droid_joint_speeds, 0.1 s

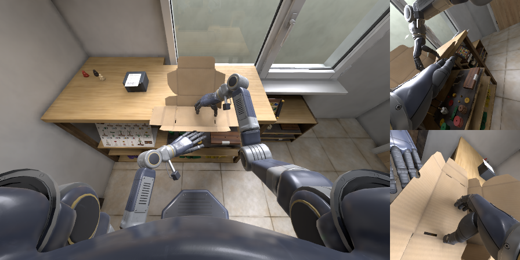R joints 2 43 -11 66 42 -91 -63, 558 -63 818, 1 -1 -100, 23 97 0, 83, tips 15 -2 124, 21 96 125, 4 96 124, -12 97 121, -28 96 107. L joints 12 -20 -19 114 37 -56 -55, 361 21 766, 22 -26 -94, -62 71 -34, 29, tips 56 -104 74, 27 -143 97, 4 -153 102, -17 -142 101, -40 -121 88. Torso joints 530. Base. Head 0 58. Camera 98 0 1377, 53 0 -85, 0 -100 0

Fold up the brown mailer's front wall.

[0.00, 0.00, 0.00, -0.01, 0.00, 0.00, 0.00, 0.13, 0.000, 0.000, 0.000, 0.000, 0.000, 0.000, 0.000, 0.000, 0.000, 0.000, 0.000, 0.000, 0.000, 0.000, 0.000, -0.01, 0.37, -0.18, 0.02, -0.20, -0.17, 0.46, 0.70, 0.000, 0.000, 0.000, 0.000, 0.000, 0.000, 0.000, 0.000, 0.000, 0.000, 0.000, 0.000, 0.003, 0.013, 0.007, 0.000, 0.000, 0.000, 0.00, 0.00, 0.00]
